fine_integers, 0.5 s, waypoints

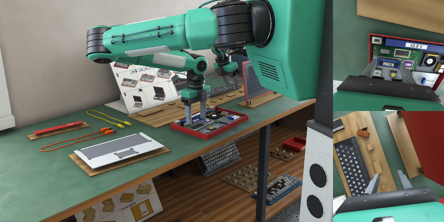R 654 -104 66, 2 -34 -94, -98 -19 4, 54. L 417 192 43, -1 0 -100, 36 -93 0, 66. Base. Camera -861 807 582, 88 -34 -34, -37 -93 -3
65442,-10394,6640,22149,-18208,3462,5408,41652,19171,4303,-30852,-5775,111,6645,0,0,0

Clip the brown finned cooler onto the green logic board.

72913,-20539,6013,17766,-22057,3373,5408,41305,18857,4201,-30696,-6581,123,6067,6,-16,-5
